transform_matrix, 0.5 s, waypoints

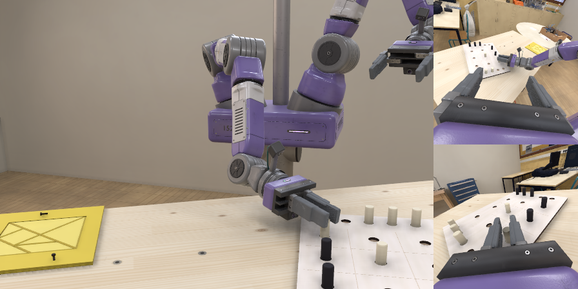R 611 224 51, 56 82 -14, 83 -56 0, 20. L 278 331 280, 84 -36 -40, -39 -92 2, 94. Camera 1367 299 358, -91 -34 -23, -35 94 -2
right matrix: 0.079 0.828 0.555 0.611 0.122 -0.561 0.819 0.224 0.989 0.003 -0.145 0.051; gripper: 0.020
left matrix: 0.377 -0.385 0.842 0.278 -0.136 -0.922 -0.362 0.331 0.916 0.022 -0.400 0.280; gripper: 0.094

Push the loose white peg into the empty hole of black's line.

right matrix: 0.087 0.828 0.554 0.611 0.124 -0.561 0.819 0.224 0.988 -0.002 -0.152 0.053; gripper: 0.065
left matrix: 0.378 -0.385 0.842 0.278 -0.136 -0.923 -0.361 0.331 0.916 0.022 -0.401 0.280
